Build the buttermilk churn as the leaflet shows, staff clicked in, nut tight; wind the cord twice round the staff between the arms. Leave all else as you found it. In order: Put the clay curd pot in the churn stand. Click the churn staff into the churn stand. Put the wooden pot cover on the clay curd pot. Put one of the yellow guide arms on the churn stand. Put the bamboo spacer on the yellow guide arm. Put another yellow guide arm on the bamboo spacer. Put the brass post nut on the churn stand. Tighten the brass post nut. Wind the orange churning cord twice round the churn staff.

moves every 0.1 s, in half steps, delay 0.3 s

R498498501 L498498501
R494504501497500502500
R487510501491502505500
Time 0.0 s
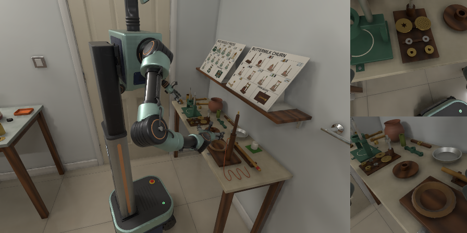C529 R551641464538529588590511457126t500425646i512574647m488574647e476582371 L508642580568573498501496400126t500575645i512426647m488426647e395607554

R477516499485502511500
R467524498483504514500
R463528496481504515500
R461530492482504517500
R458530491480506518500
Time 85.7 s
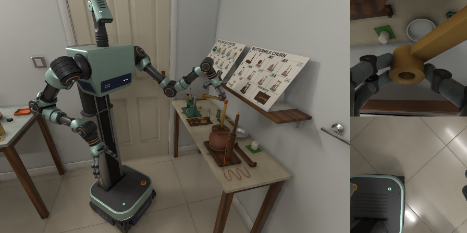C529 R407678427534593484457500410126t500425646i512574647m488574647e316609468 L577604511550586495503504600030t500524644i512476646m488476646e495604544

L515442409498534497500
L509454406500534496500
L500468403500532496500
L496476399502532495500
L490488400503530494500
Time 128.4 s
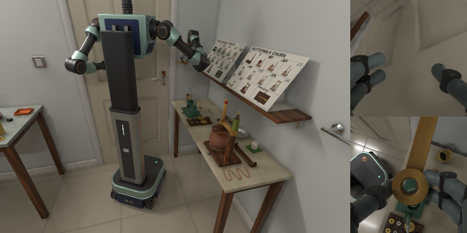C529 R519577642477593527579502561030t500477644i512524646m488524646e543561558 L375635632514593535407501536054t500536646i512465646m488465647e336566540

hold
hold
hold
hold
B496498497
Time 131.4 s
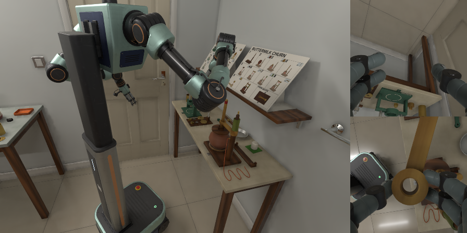C529 R549575482494593535599502513030t500476644i512524646m488524646e527559398 L419633545529593523437501578054t500536646i512465646m488465647e340565485

hold
hold
hold
R500500500
R510504490500492500500
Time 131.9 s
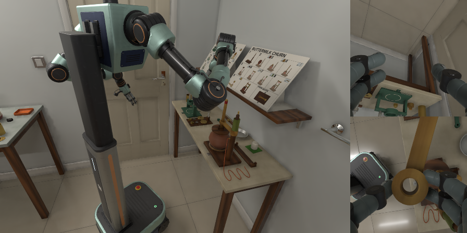C529 R549575482493593535599502513030t500476644i512524646m488524646e527559398 L419633545529593523437501578054t500536646i512465646m488465647e340565485

R524510473503484501500
R543522450503470501500
R560530432505460502500
R571534426507456501500
R568532429507458501500i500479492m500478492
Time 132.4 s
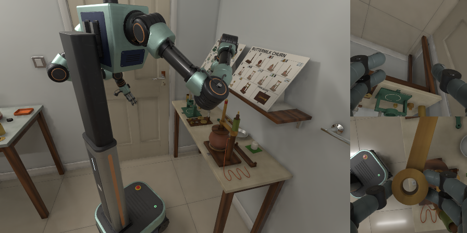C529 R553577479490593535598502522030t500476644i512524646m488524646e529550389 L419634546529593523437501578054t500536646i512465646m488465647e340565485

R552526445507466501500
R531516466504478500500
R513506483502488499500
hold
hold
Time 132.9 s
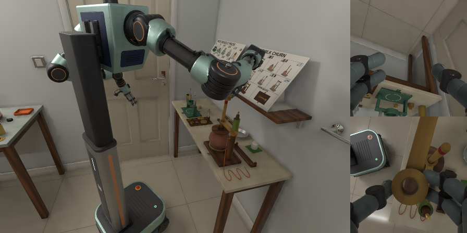C529 R569586461476591535584501554030t500476645i512524646m488524646e530540382 L419633545529593523437501578054t500536646i512465646m488465647e340565485

hold
R498498501
hold
R502498499
R504500495
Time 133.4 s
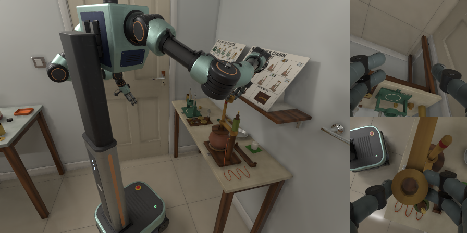C529 R570586460476591534582501557030t500476645i512523646m488524646e530540382 L419633545529593523437501578054t500536646i512465646m488465647e340565485

R511502491
R520504486501502497500
R526506481
R529506479501502497500
R528508480
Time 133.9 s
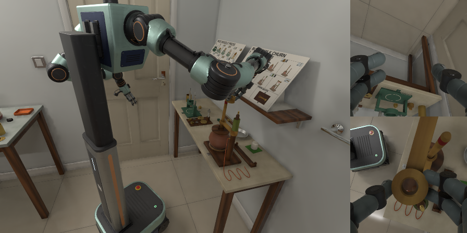C529 R572587459476591534582501557030t500476645i512523646m488524646e531541382 L419633545529593523437501578054t500536646i512465646m488465647e340565485

R527510483501502497500
R522512485
R513516490499502498500
R504522495
R497524499
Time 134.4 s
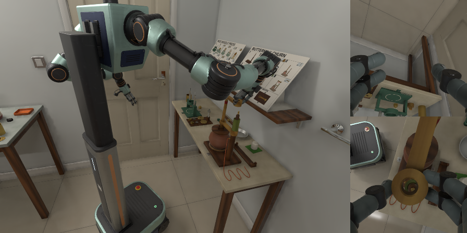C529 R580590453478591535583499555030t500476645i512523646m488524646e531542384 L419633545529593523437501578054t500536646i512465646m488465647e340565485

R497524499
R498524501
R498524501
R497524502
R496526500
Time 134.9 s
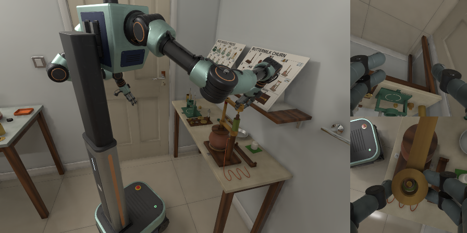C529 R582596452479591535584499555030t500476645i512523646m488524646e530546386 L419633545529593523437501578054t500536646i512465646m488465647e340565485

R497524499
R497522499
R497520499
R498518501
R498516501
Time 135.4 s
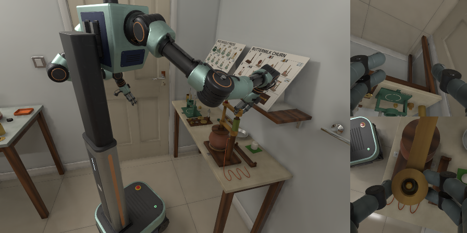C529 R582603452479591535584499555030t500476645i512523646m488524646e529550387 L419633545529593523437501578054t500536646i512465646m488465647e340565485

R498510501
R497506499
R498504501
hold
hold
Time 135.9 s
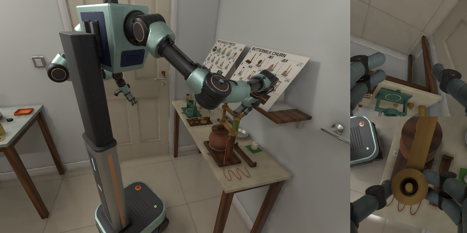C529 R582608452479591535584499555030t500476645i512523646m488524646e527553389 L419633545529593523437501578054t500536646i512465646m488465647e340565485

hold
R500498500
hold
hold
hold
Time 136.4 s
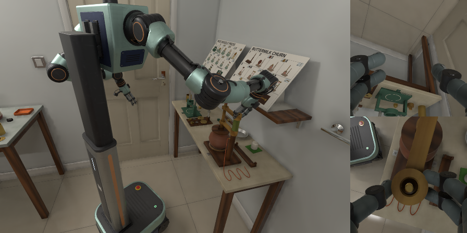C529 R582608452479591535584499555030t500476645i512523646m488523646e527553389 L419633545529593523437501578054t500536646i512465646m488465647e340565485

hold
hold
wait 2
Rt500522492i500480493m500480493
Rt500511497i500490497m500490497
Rt500499500i500500501m500500501
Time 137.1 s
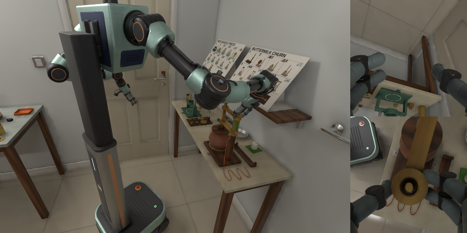C529 R582608452479591535584499555031t500475645i512523646m488524646e528553389 L419633545529593523437501578054t500536646i512465646m488465647e340565485

Rt500499500i500502500m500502500
Rt500498500i500503500m500503500
Rt500497500i500504500m500504500
Rt500492500i500509500m500509500
Rt500491500
Rt500494500
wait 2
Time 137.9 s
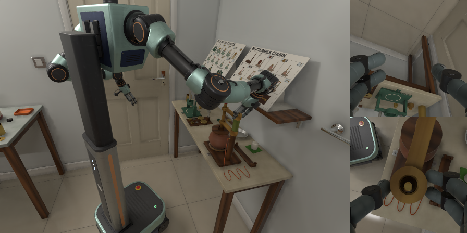C529 R582608452479591535584499555045t500468645i512531646m488531646e528553389 L419633545529593523437501578054t500536646i512465646m488465647e340565485

R498496497
R501494490
R509488479
R516480468
R518480458498506501500
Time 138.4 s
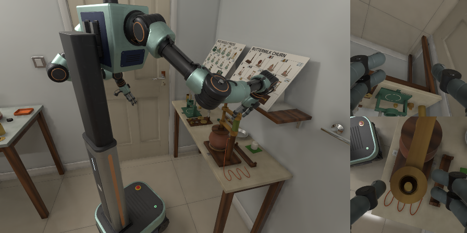C529 R582608452479591535584499555053t500464645i512534646m488534646e528552388 L419633545529593523437501578054t500536646i512465646m488465647e340565485

R514486455496512500500
R500502459491522500500
R482518464486534499500
R464534472482544501500
R448542481480550502500
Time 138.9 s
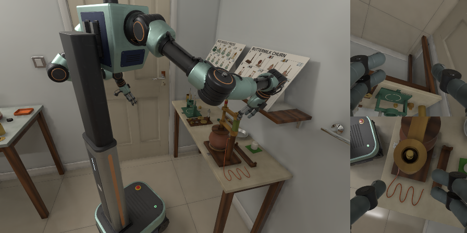C529 R586605442481592534587500549053t500464645i512534646m488534646e528544382 L419633545529593523437501578054t500536646i512465646m488465647e340565485

R437550490480554502500
R429552496483554503500
R420554501486556503500
R419550502488556502500
R415546500489558501500
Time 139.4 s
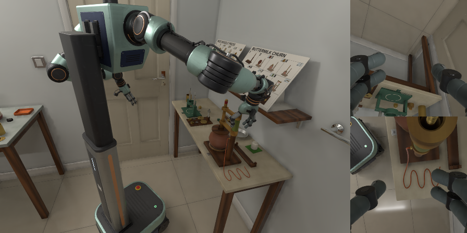C529 R575617436492597524600506508053t500464645i512534646m488534646e526528371 L419633545529593523437501578054t500536646i512465646m488465647e340565485

R409546498491560500500
R408540497493558499500
R413532492495558498500
R411528484497560495500
R411524481501560493500
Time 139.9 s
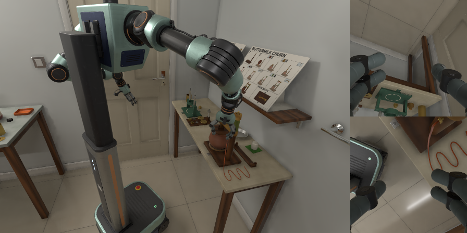C529 R553630436501599516590506457053t500464645i512534646m488534646e521529367 L419633545529593523437501578054t500536646i512465646m488465647e340565485

R416516478502556492500
R422512475504552491500
R437508478505542493500
R457502485504530495500
R477500492501516497500
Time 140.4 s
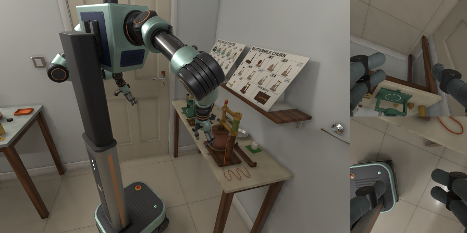C529 R530637431514598511556501417053t500464645i512534646m488534646e507534360 L419633545529593523437501578054t500536646i512465646m488465647e340565485

hold
R501500502500502500500
hold
hold
hold
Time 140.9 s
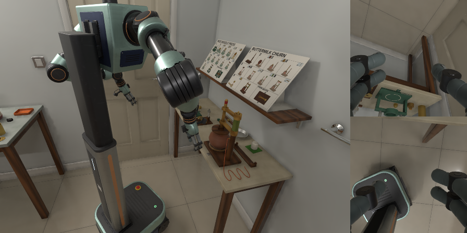C529 R522638428520597510539502408053t500464645i512534646m488534646e499536357 L419633545529593523437501578054t500536646i512465646m488465647e340565485

B502501503
B509504511
B518509523
B527513534
B535518545
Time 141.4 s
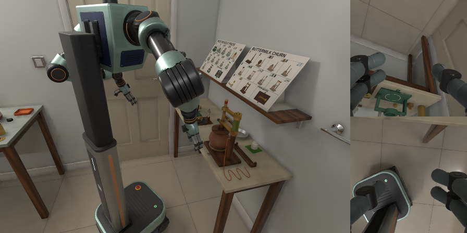C529 R523638430520597511540502408053t500464645i512534646m488534646e501536360 L418633546529593524436500577054t500536646i512465646m488465647e340565485

B542522554
B549526563
B553528570
B557531575
B560533580
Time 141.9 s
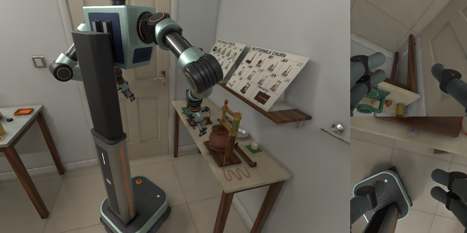C529 R533638470517597514555502417053t500464645i512534646m488534646e523536396 L410633566525593528424501565054t500536646i512465646m488465647e342565493

B561534581
B560533580
B559532578
B556530574
B553529570
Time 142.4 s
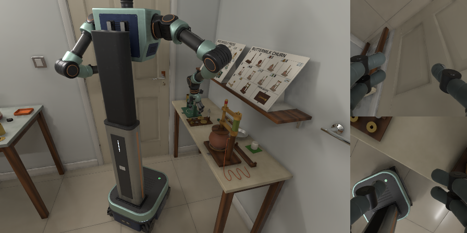C529 R534638537513598518577502436053t500464645i512534646m488534646e545536464 L388633594515593534408501540054t500536646i512465646m488465647e344564504

R497498495 B547526563
B542522556
B535518546
B528513535
B519509525
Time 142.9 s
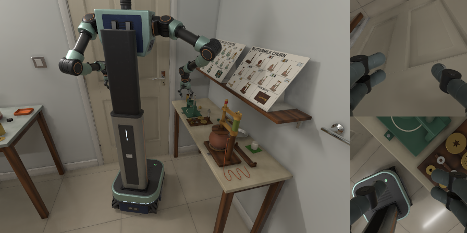C529 R518638593508598520590502457053t500464645i512534646m488534646e547536524 L363634612507593536401501517054t500536646i512465646m488465647e343564513

B510504513
hold
hold
hold
hold
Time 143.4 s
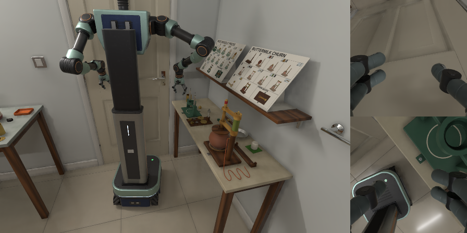C529 R510638610506598521593502464053t500464645i512534646m488534646e545536543 L354634616504593537400501509054t500536646i512465646m488465647e342564517

hold
R497500506t500501500
R495500516t500505500i500495500m500495500
R497502531497504499500
R497508559497506499500t500505500
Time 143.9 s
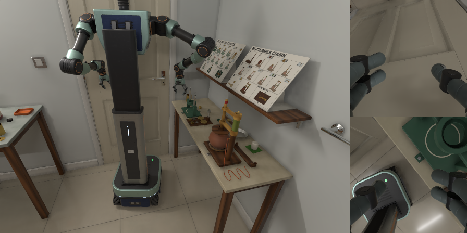C529 R511638609506598521593502464053t500464645i512534646m488534646e545537543 L354633616504593537400501509054t500536646i512465646m488465647e343565517

R495514585495506498500
R496520603493506495500t500512498i500491499m500492499
R500526610492506493500t500504500i500497500m500497500
R512530606492508491500t500498501i500500501m500500501
R525530601492508491500t500494501i500503501m500503501
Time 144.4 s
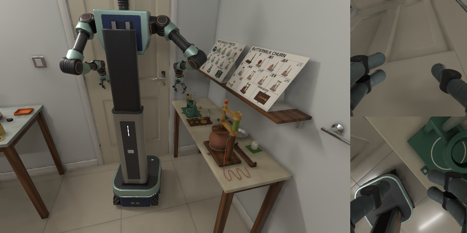C529 R510641626508598517592499460039t500472645i512528646m488528646e527563543 L354633615504593537400501509054t500536646i512465646m488465647e343565517

R546530589492510491500
R567528570494512490500
R589522539499514494500
R604518510502516496500
R606520484504518500500
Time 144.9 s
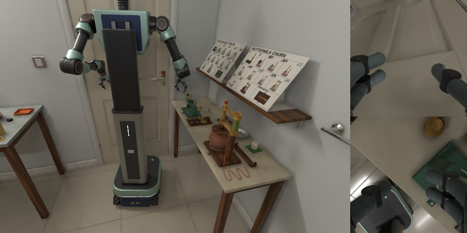C529 R519649651517598508588489453041t500470645i512528647m488528647e511581567 L354633616504593537400501509054t500536646i512465646m488465647e343565517

R602526470508520502500
R594540458509520504500
R584552453512520505500
R568562454513520502500
R555564460513518502500
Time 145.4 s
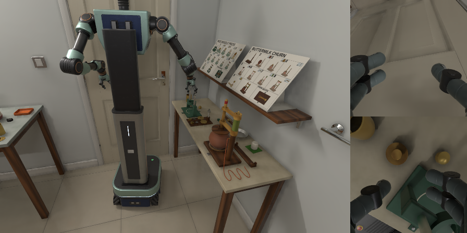C529 R546657648517598509578492439041t500470645i512528647m488528647e525572569 L354633616504593537400501509054t500536646i512465646m488465647e343565517

R535552469510512501500
R519534480506506499500
R506516490503504498500
hold
hold
